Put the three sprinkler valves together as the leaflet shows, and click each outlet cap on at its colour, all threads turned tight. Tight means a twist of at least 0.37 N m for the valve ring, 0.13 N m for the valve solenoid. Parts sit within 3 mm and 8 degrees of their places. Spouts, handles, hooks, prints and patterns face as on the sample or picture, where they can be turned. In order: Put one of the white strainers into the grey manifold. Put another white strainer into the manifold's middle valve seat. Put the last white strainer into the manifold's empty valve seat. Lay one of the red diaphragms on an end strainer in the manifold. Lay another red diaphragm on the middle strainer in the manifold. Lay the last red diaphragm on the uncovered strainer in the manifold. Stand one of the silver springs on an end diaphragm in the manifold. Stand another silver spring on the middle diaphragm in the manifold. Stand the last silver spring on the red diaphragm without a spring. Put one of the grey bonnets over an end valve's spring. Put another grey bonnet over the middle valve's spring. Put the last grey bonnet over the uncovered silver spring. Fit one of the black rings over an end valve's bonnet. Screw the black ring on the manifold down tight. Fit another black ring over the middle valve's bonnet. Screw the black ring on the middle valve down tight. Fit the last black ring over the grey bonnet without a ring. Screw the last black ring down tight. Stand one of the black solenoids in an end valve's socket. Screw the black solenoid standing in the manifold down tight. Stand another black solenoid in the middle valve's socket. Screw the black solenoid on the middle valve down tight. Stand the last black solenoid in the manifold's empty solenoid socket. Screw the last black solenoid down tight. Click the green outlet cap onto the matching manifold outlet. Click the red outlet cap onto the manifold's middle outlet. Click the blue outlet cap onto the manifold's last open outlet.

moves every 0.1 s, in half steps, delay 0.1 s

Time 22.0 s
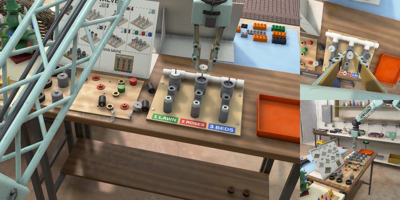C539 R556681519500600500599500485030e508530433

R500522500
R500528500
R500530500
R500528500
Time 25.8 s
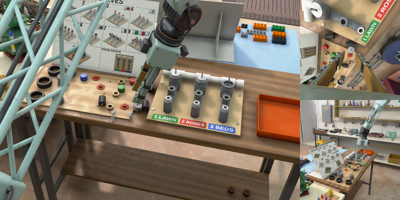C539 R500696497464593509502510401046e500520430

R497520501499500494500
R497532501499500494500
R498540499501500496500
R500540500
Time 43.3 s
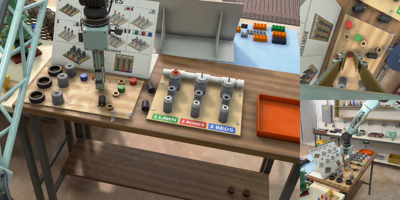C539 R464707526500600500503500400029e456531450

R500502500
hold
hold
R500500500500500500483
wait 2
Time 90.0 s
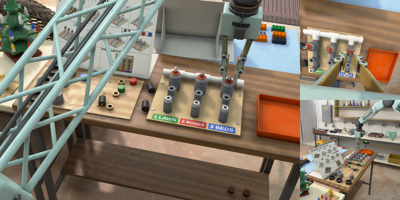C539 R579686512500600500597500477032e522538430

R500500500
hold
hold
R500498500
R500490500
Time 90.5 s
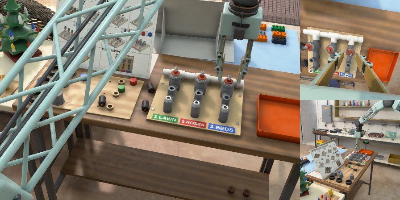C539 R579686512500600500597500477052e522538430

R498478499
R484466499
R463462497
R432472497
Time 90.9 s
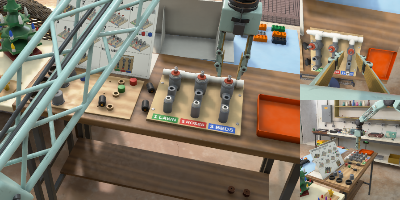C539 R577681512500600501597500477052e521535429

R406484497
R390496496
R389502493
R389506493
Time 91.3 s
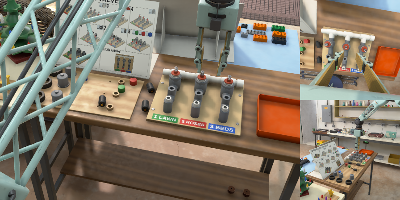C539 R557679511501600501597499477052e510525428

R388506494
R388504494
R390504496
R390506496
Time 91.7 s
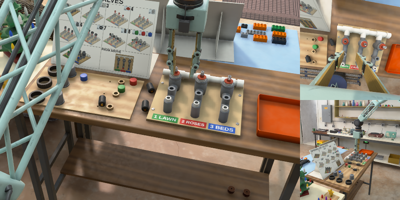C539 R534680509501600501597499477052e497517429

R390506496
R389506493
R389506493
R388504494
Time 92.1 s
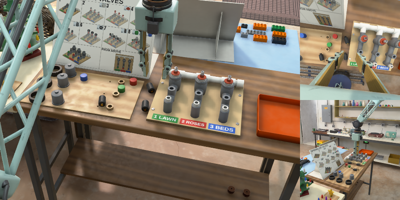C539 R511681508501600501597499477052e484512430

R388504494
R388506494
R391506494
R390506496
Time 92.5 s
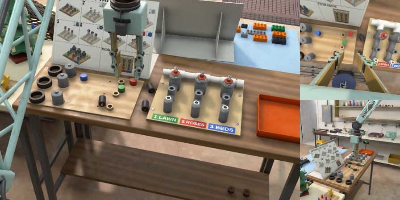C539 R487682507502600501597499477052e470508431

R388504494
R388506494
R391506494
R390506496
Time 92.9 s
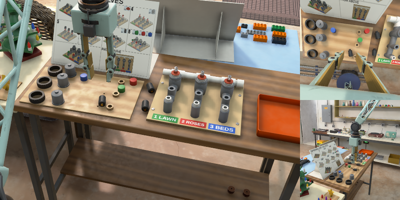C539 R464683506502600501597499477052e456506432

R388506494
R391508494
R395512494
R411518496
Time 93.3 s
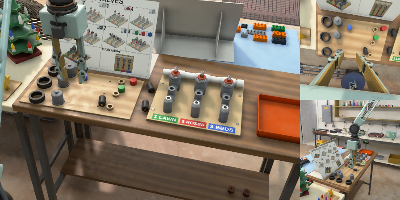C539 R441685504502600500597499477052e442506433

R430522496
R460524499
R481518499
R496510499
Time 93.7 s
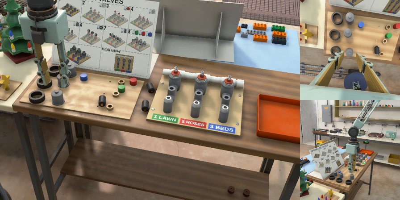C539 R428689504501600500597499477052e432509435

hold
hold
hold
R500512500
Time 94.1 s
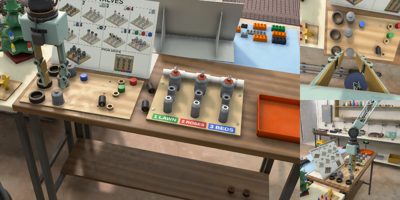C539 R428690504500600500597500477052e432509435

R500524500
R500540500
R500546500
R500544500
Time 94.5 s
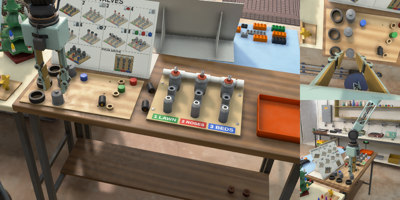C539 R428696504500600500597500477052e432512438

R500538500
R500526500
R500518500
hold
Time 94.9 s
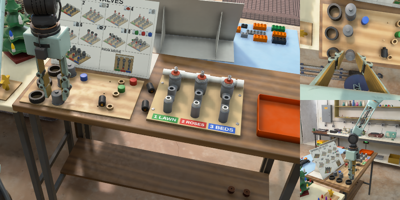C539 R428703504500600500597500477052e432518442

hold
R500500500
hold
R500502500500500500483
R500500500
hold
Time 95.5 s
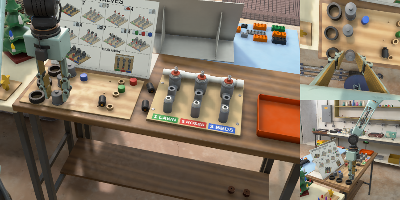C539 R428704504500600500597500477052e432518442

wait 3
R500500500500500500496
hold
hold
R500488500
R503472499
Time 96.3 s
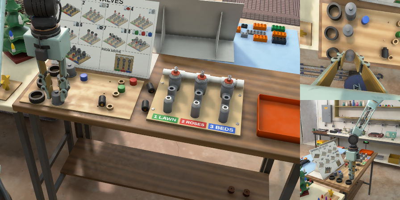C539 R428704504500600500597500477038e432518442

R513454502
R527446506
R557448512
R585458517
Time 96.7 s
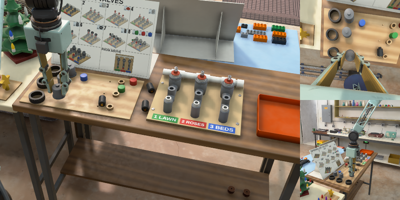C539 R431696504500600501597500477038e434513438

R604468522
R608474522
R610478523
R608480522
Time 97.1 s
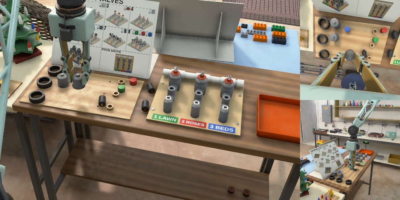C539 R450688508499600500597501477038e448510436

R609480521
R608480522
R608478522
R610478523
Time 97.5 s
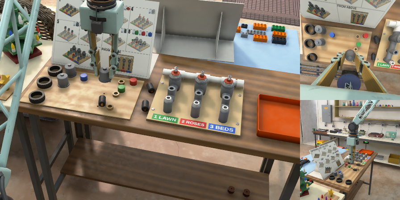C539 R473684513499600500597501477038e461511435

R608478522
R608478522
R608480522
R609482521
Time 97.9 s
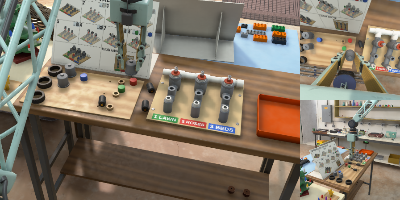C539 R496679517499600500597501477038e474513435

R611482522
R608482522
R601492522
R589508519
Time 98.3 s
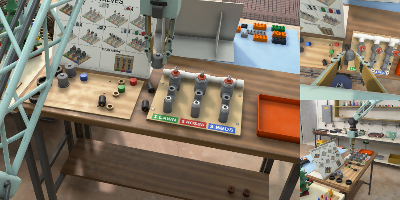C539 R519675522499600499597501477038e487518435

R563526514
R534540506
R512542503
R500530500
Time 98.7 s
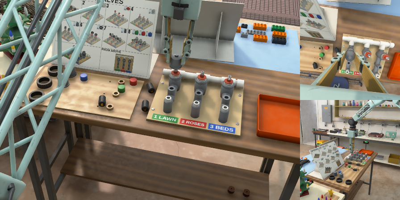C539 R533679525499600499597501477038e495526437

R498514499
R498504499
hold
hold
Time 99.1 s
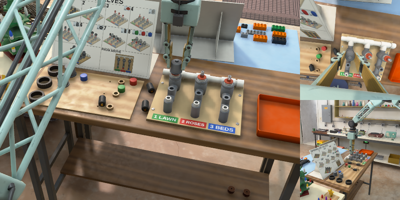C539 R533683525500600500597500477038e495528438

hold
R499504502
R499510502
R500512500
R500512500
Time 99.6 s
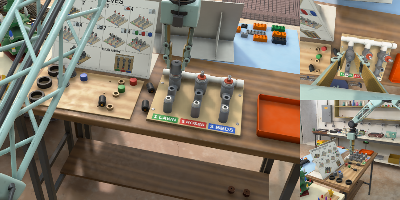C539 R533684525500600500597500477038e495528438

R500510500
R500512500
R500512500
R500512500
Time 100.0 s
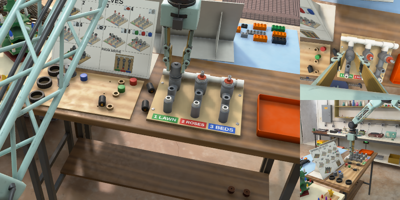C539 R533687525500600500597500477038e496530439

R500510500
hold
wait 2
R500502500500500500515
hold
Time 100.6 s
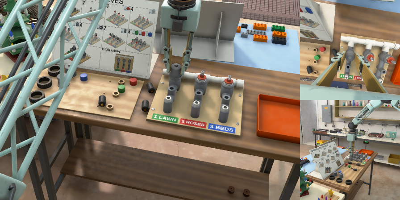C539 R533688525500600500597500477038e496531440

hold
hold
hold
R500492500
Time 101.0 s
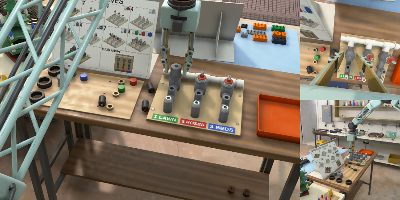C539 R533688525500600500597500477053e496531440

R500484500
R498466499
R498452499
R483446500500502500500
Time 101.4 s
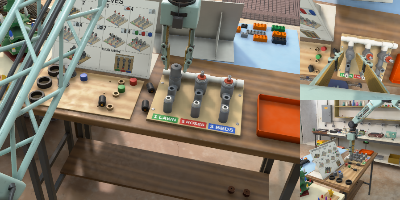C539 R533684525500600500597500477053e495529439

R460456502499506502500
R430476504497510501500
R407492505498512499500
R393504505500514500500
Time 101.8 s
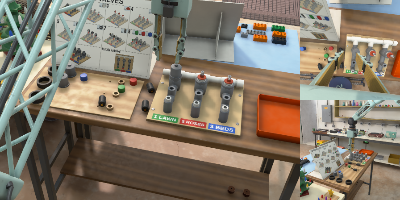C539 R523676525500600500596500472053e490522436

R388510504499516502500
R390510506499516502500
R390512506499516502500
R391512504499516502500
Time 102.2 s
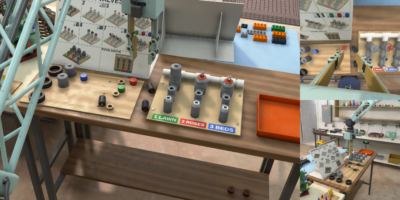C539 R500678526501600500592499461053e477518438

R391512504501518503500
R390512506501518503500
R390512506501516503500
R390512506499516502500
